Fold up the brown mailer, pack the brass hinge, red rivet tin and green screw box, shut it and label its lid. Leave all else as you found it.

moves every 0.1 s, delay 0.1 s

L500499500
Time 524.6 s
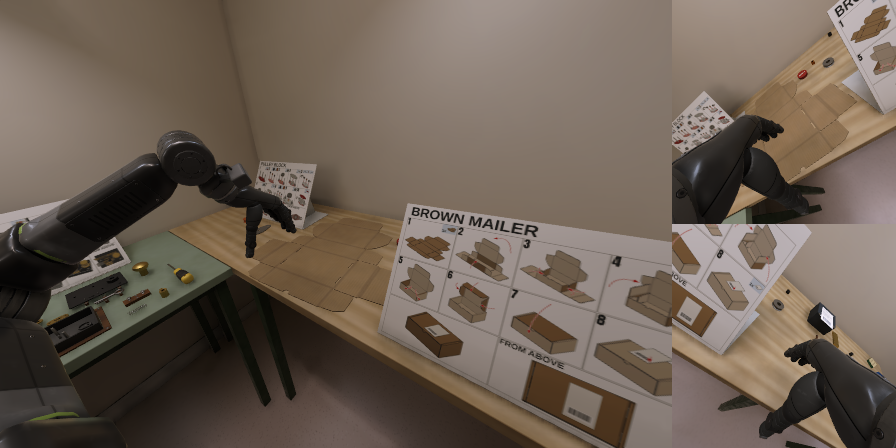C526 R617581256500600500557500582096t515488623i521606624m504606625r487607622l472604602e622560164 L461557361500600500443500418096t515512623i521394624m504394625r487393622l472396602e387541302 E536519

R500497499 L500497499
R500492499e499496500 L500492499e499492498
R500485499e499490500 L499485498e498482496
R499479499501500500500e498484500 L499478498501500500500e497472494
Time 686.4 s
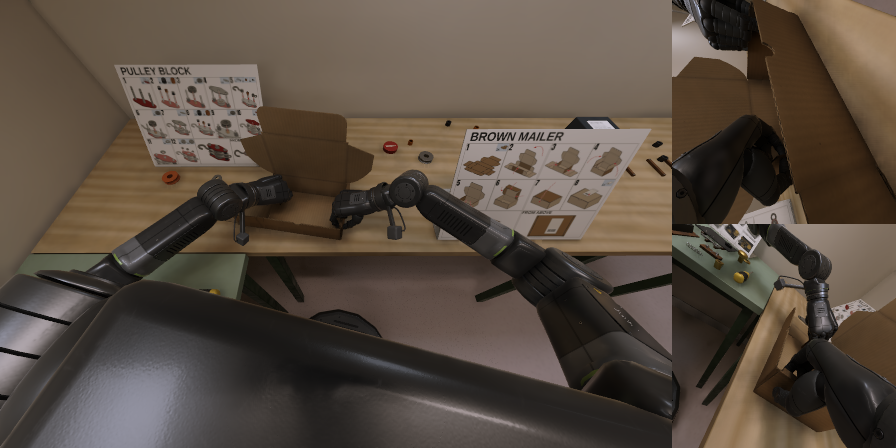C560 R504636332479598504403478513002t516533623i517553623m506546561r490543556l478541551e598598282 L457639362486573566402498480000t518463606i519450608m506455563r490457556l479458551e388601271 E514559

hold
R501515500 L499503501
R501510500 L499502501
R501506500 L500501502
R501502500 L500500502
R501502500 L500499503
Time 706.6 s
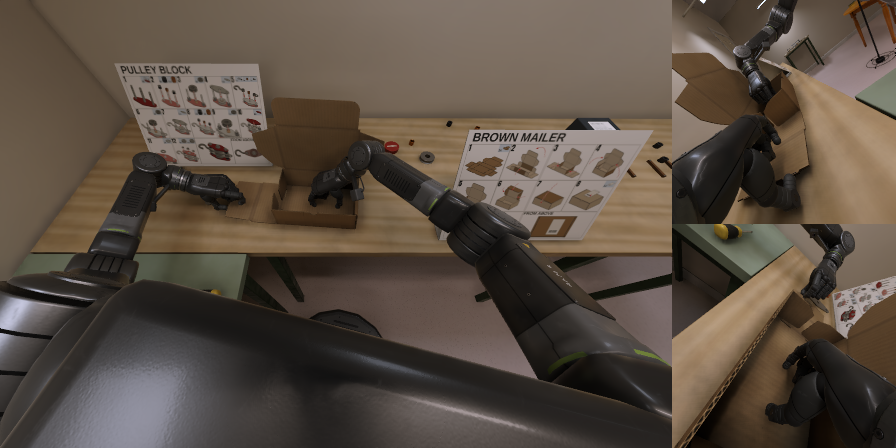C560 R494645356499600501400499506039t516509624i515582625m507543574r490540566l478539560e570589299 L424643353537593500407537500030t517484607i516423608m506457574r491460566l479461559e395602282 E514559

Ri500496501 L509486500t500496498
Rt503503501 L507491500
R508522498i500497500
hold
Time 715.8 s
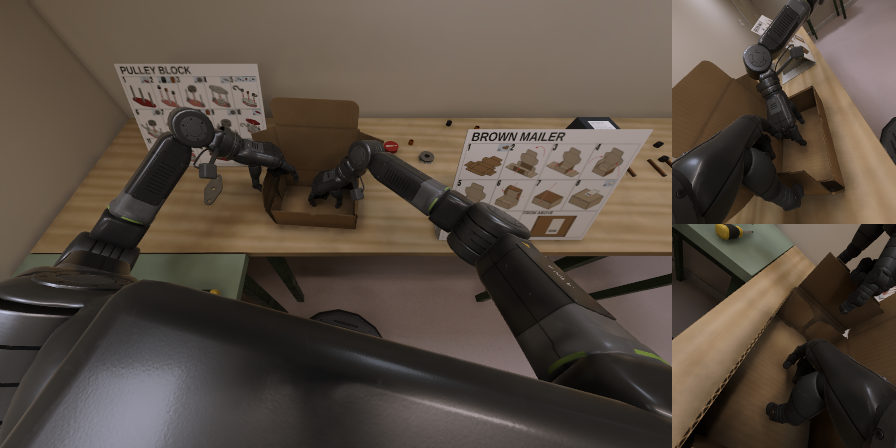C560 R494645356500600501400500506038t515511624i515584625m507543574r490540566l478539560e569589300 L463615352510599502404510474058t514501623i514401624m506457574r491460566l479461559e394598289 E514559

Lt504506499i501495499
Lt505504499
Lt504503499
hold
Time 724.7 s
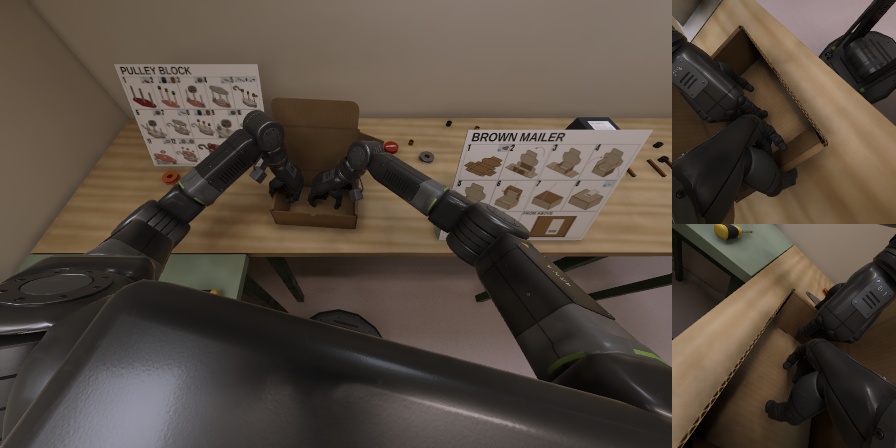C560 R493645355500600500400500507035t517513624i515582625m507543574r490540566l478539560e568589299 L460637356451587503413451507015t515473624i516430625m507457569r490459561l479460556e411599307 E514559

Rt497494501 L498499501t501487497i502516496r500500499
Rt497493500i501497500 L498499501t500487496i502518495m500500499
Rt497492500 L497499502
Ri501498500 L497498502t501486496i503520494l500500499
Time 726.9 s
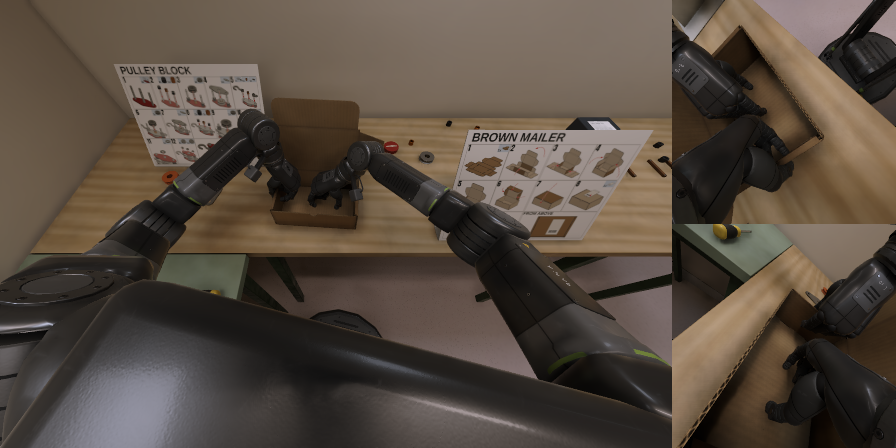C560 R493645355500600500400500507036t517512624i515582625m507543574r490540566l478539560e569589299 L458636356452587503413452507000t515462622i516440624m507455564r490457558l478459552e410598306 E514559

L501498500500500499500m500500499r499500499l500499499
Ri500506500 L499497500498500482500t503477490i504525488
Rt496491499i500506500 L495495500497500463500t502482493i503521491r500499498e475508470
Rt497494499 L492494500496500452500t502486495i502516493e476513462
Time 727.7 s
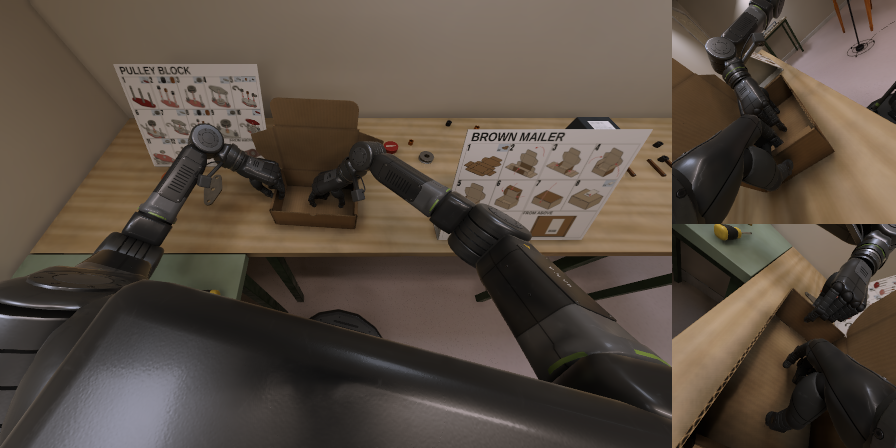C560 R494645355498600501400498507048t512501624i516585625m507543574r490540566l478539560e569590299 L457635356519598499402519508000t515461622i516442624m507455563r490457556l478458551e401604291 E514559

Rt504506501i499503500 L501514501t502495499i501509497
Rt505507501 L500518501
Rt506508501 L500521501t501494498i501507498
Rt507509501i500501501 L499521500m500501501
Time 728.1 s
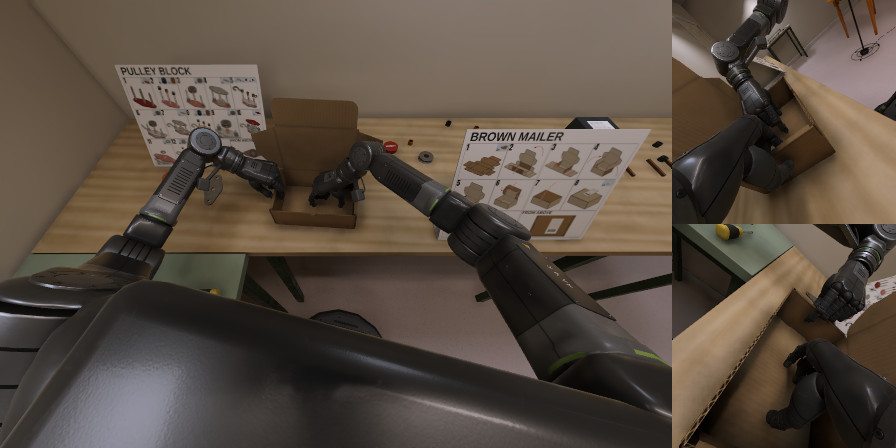C560 R494645356499600501400499506047t511503624i515587625m507543574r490540566l478539560e568589300 L457636357522598500403521508000t516462622i516442624m507454562r490457556l478458551e401604292 E514559

Rt507510501i500499501 L499520500
Rt507511501 Li501506498
Rt507512500i500498500
Rt508513500i501497500
Rt508514500i501496500 Li501505498
Rt508515500i501495500
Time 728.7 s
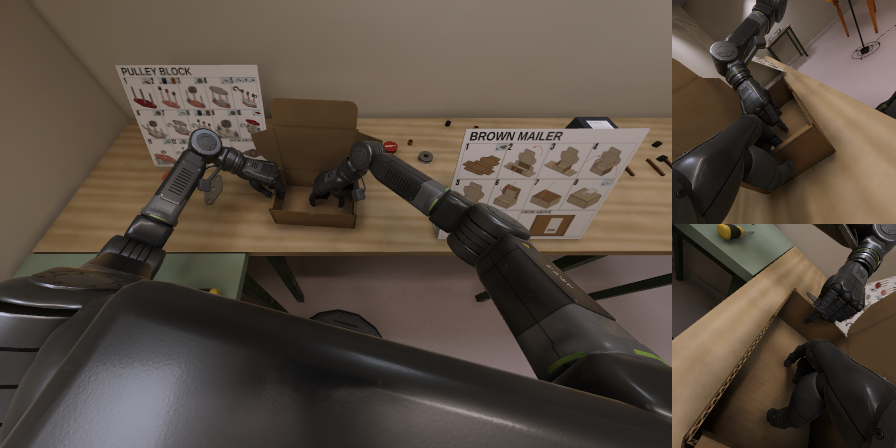C560 R494645357499600501400499506046t512505624i515588625m507543574r490540566l478539560e568589301 L457636358522598501403522508000t516463622i517443623m507454561r490457556l478458551e401605292 E514559

Ri500494500 L499501503500500500500
Rt507516500i500493500
Rt507518500i500492501 Lt501492498i501508498
Ri500492501 Lt500492498i501509497
hold
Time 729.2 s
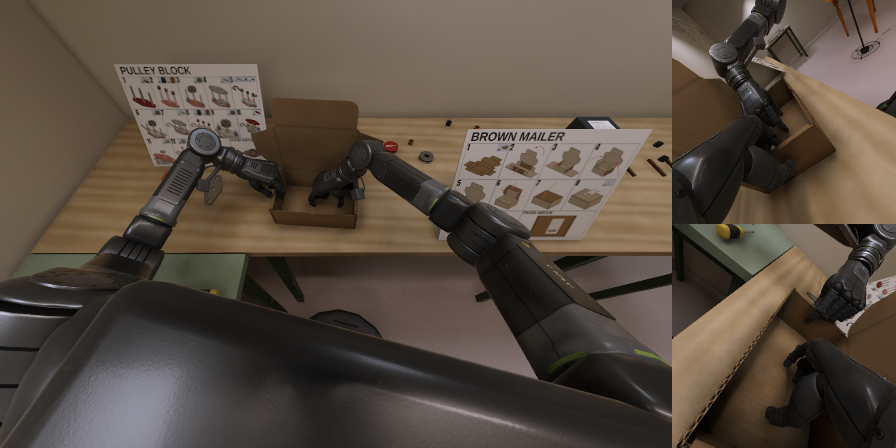C560 R494645356500600501400500506043t515507624i515586625m507543574r490540566l478539560e568589300 L457636357522598501403522509000t517462622i517442624m507455563r490457556l478458551e401605291 E514559

Rt504514499i500493500 L501500501500500500500t499491498i501510497
Ri500492500
hold
Rt503508500 Lt500490497i502512496
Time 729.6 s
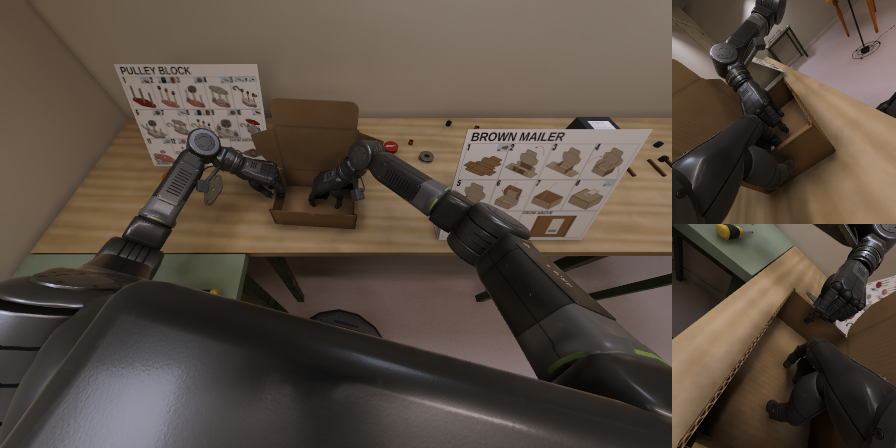C560 R494645356499600501400499506035t517514624i515585625m507543574r490540566l478539560e569589300 L457636357522597502403522509000t516462623i516442624m507455563r490457556l478458551e401605290 E514559

Rt502506500 L501500501
Rt502505500
Rt501503501i500492501
Rt501502501
Rt501501501 Lt500491497i501511496
R506516498t501500501i501493500 Lt500496499i500505499
R506511499500500499500t501499501 Lt500501500i501500500
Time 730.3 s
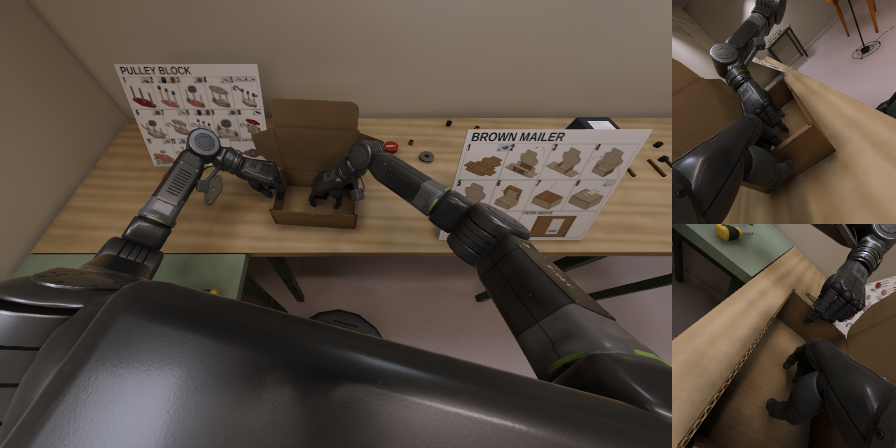C560 R493645355499600500400499506033t517515624i515583626m507543574r490540566l478539560e569589299 L457636357522597502403522509000t516462623i516442625m507455563r490457556l478458551e401605290 E514559

R506507499 L502499501498500501500t500501500i500499500
R505502499t500497500i501494499 L503498500t500502500i500499500
R505484499500500500500t499495500 L503485499t500502500i500498500
R504461499t499494500 L502468498501500500500t500504500i500497500
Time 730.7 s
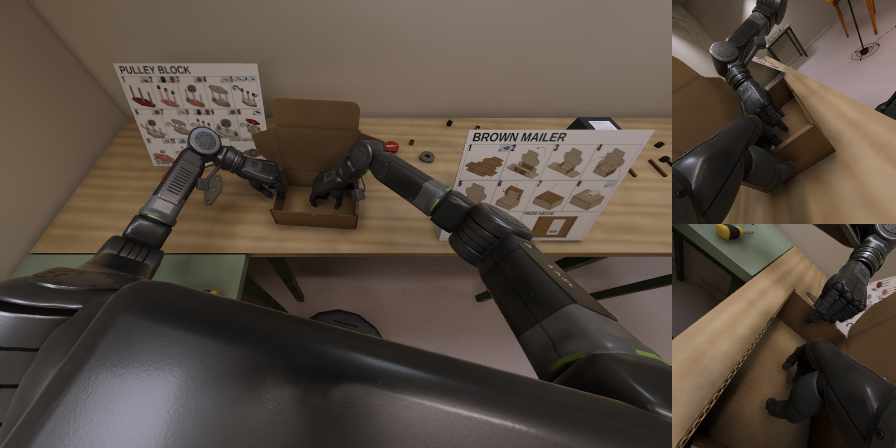C560 R494644355500600500400500506031t518515625i515580625m507543574r490540566l478539560e570589298 L458635356521598500403521508002t516464624i516439625m507455563r490457556l478458551e401604290 E514559

R501441499t498496500i500503500 L500452496t500512501i500490500m500501505r500502504l501502504
R502438498t498498500i500506501e512472510 L499447491500500501500t500517501i499485500m500502507l500501503
R518449492501502500500 L495447479499500504500t499520500i499481500m500501508r500502507l501502506
R541462485502505499500 L491448466500499507500t499517500i499485500m499500506r500501504l500501503
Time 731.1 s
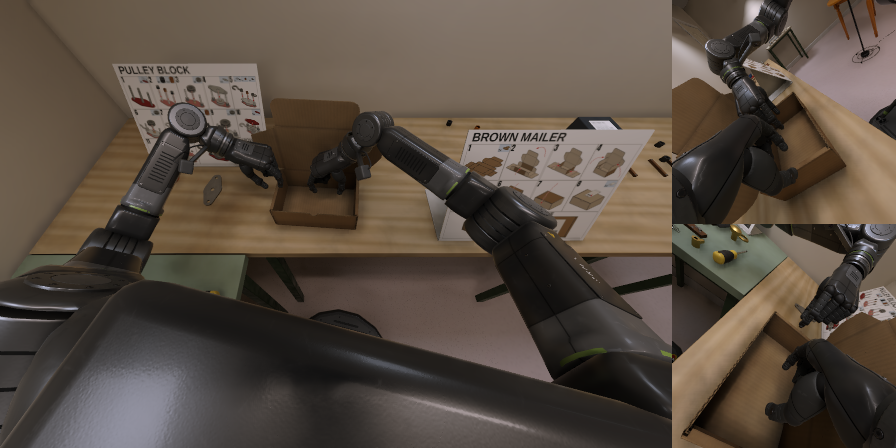C560 R495623354500600501400499506037t516510625i515582626m507543574r490540566l479539560e574582301 L457617354520598500402520508020t516477625i516427625m507457568r490459559l478460554e398600292 E514559

R560476479502508499500 L488468452500499509500m499500504r500500504l500500503
R567481476502509499500 L487493443499499510500t500505500m500500503r500500502l500500502
R568485475501509499500 L486521443498499511500r500500502
R567485475501508498500e556492463 L486537449499499510500r500500502e483503449
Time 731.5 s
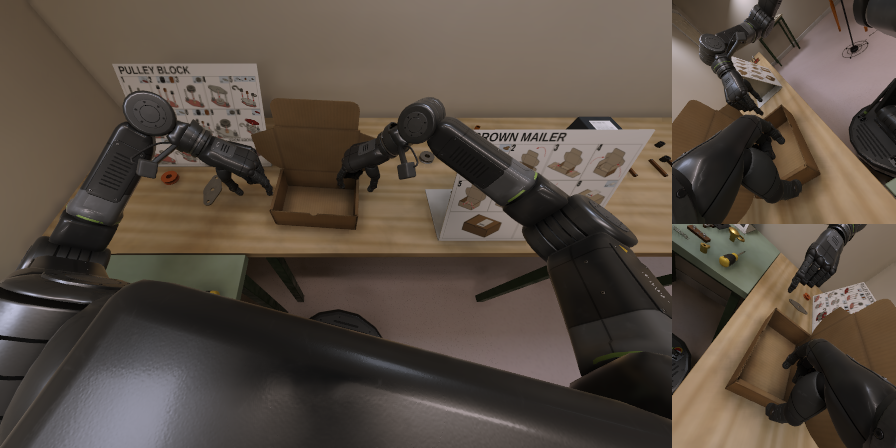C560 R518613347501600505401500517038t516510625i516583626m507543574r490540566l479539560e595578294 L451608335508600501401508507039t515490624i515415625m506457574r490459564l478460558e386592284 E514559

R566486476501508498500e552489460 L490533466499499507500l501500501
R568486477502508498500e549487456 L495517484r500501501
R568487477502508499500
R567486478502508499500
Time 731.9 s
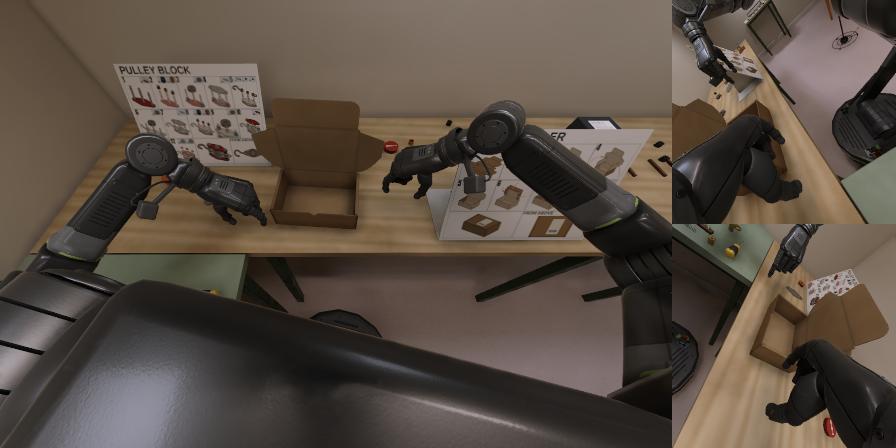C560 R545607338504600507404502528038t516510625i516583626m507543574r490540566l479539560e617575278 L448618324500600500400500505040t515491624i515415625m507457574r490460566l479461559e382593269 E514559

R567486477502509499500
R567487476501509498500
R567489476501508498500
R567492477502508498500
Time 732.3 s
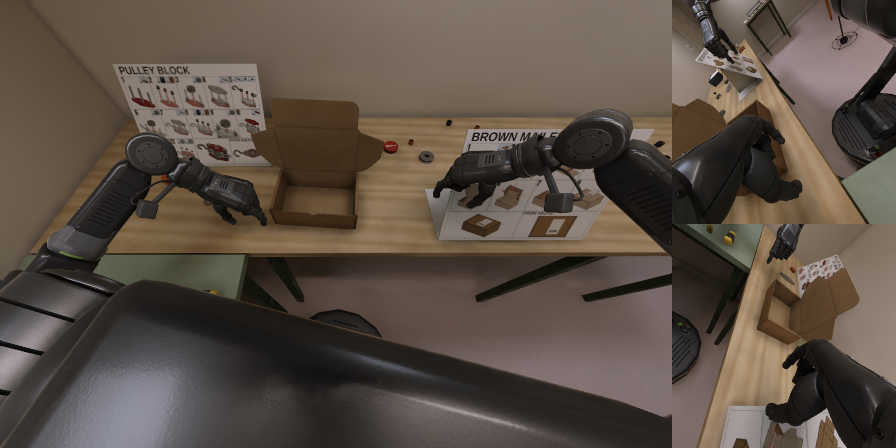C560 R572602329507599510408502540038t516510625i516583626m507543574r490540566l479539560e632569257 L447618324500600499400500506040t515491624i515415625m507457574r490460566l479461559e382593270 E514559

R567497477502508499500
R567501477502509499500
R567506477502509498500
R567509478502508498500 L500500500
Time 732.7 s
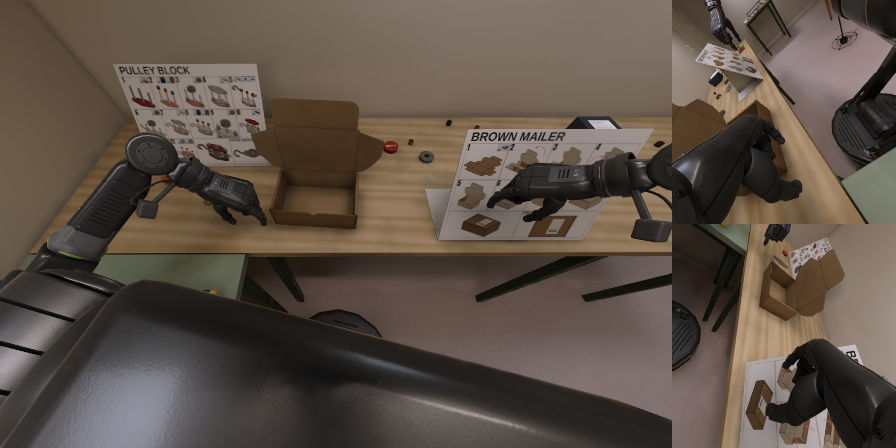C560 R599601320509599512414502550038t516510625i516583626m507543574r490540566l479539560e638562234 L447618324500600499400500506040t515491624i515415625m507457574r490460566l479461559e382593270 E514559

R566511478502508498500
R565512478502508499500
R566514477502509498500
R565514478502509498500
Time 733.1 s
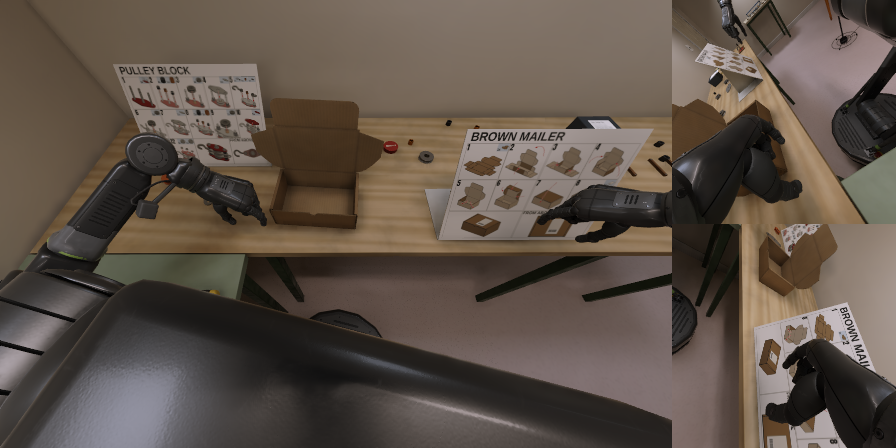C560 R626606311513598514420502560038t516510625i516583626m507543574r490540566l479539560e639552217 L447618324500600500400500506040t515491624i515415625m507457574r490460566l479461559e382593270 E514559

R566514478502509498500
R567514478502508499500
R565513478502508499500
R566514478502508498500
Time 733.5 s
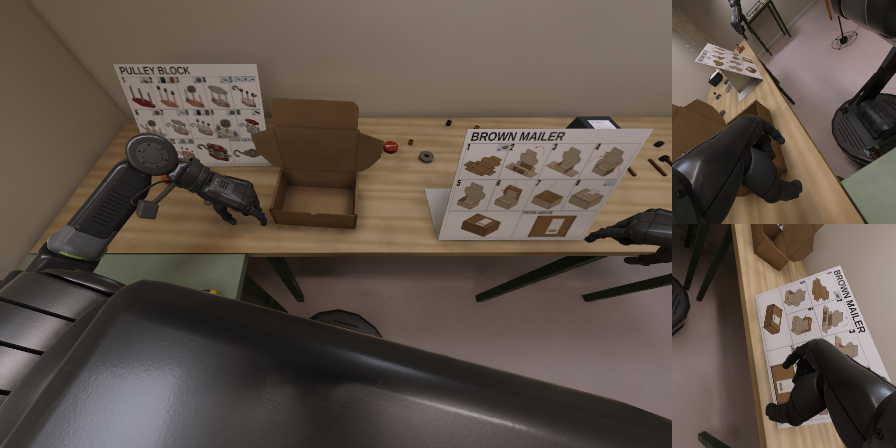C560 R656612301516597515429501570038t516510625i516583626m507543574r490540566l479539560e637546211 L447618324500600500400500506040t515491624i515415625m507457574r490460566l479461559e381593270 E514559

R565513478502508498500
R564513479502508498500
R547509485501506498500
R521505493
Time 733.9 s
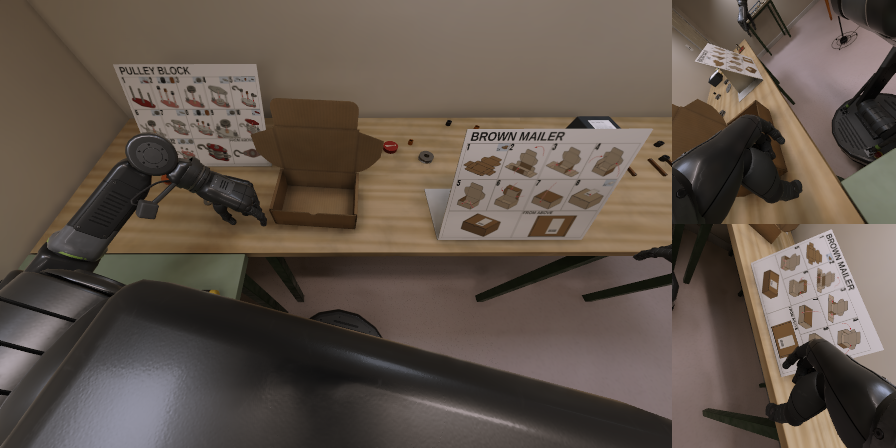C560 R679617293519597516436500577038t516510625i516583626m507543574r490540566l479539560e638549213 L447618324500600500400500506040t515491624i515415625m507457574r490460566l479461559e381593270 E514559

R503500500500501499500
hold
hold
hold
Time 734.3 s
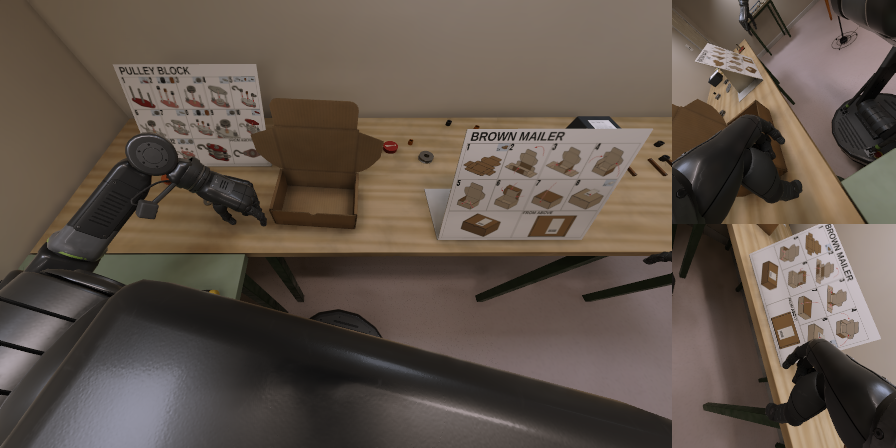C560 R682618292521596516437500578038t516510625i516583626m507543574r490540566l479539560e638551215 L447618324500600500400500506040t515491624i515415625m507457574r490460566l479461559e381593270 E514559

hold
R498499502 L499500502
L498501502
hold
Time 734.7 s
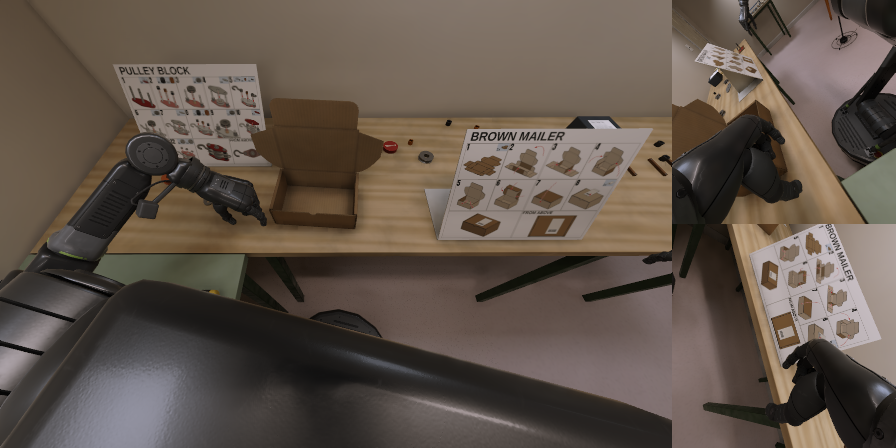C560 R681618292521597516437500578038t516510625i516583626m507543574r490540566l479539560e638551215 L447618324499600500400499506040t515491624i515415625m507457574r490460566l479461559e381593270 E514559

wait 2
Ri499501500
Rt499496500i499505500
Rt499489501i499512500
Rt500482500i500518499
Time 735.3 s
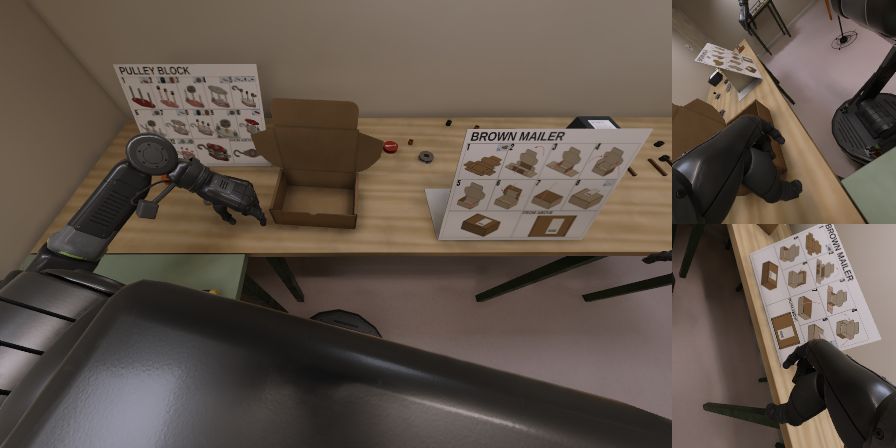C560 R681618292521596516437500578040t515509625i515585626m507543574r490540566l479539560e638551215 L447618324499600500400499506040t515491624i515415625m507457574r490460566l479461559e381593270 E514559

Rt501482498i501516498
Ri501510498
hold
Rt500498499
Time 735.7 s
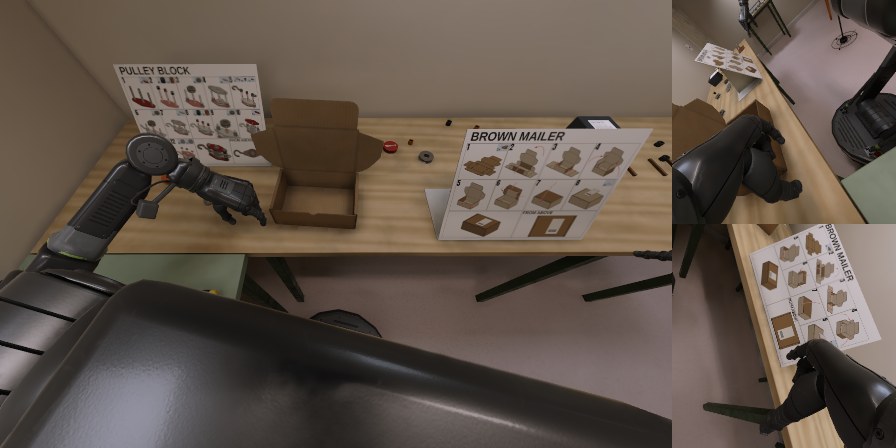C560 R681618292521596516437500578069t516490624i515604624m507543574r490540566l479539560e638551215 L447618324499600500400499506040t515491624i515415625m507457574r490460566l479461559e381593270 E514559

hold
hold
B499497502
B498493505
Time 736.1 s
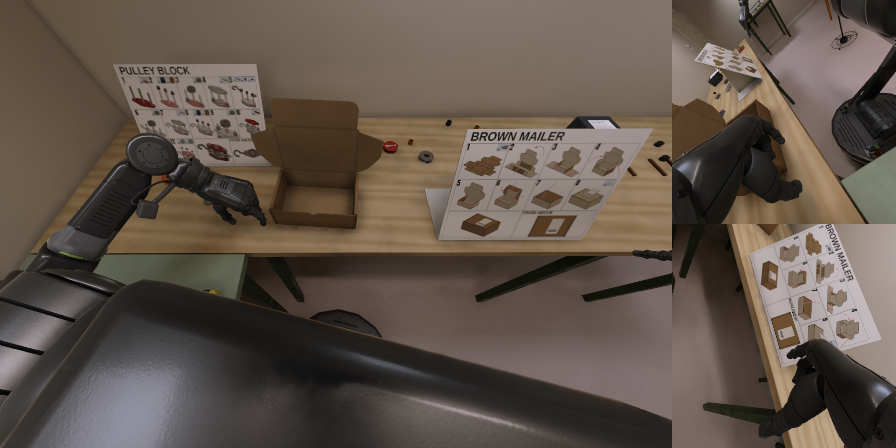C560 R681618292521596516437500578072t516488623i515606624m507543574r490540566l479539560e638551215 L447618324499600500400499506040t515491624i515415625m507457574r490460566l479461559e381593270 E514559

L500499500 B497488508
B496484510
B495479513
B494475516
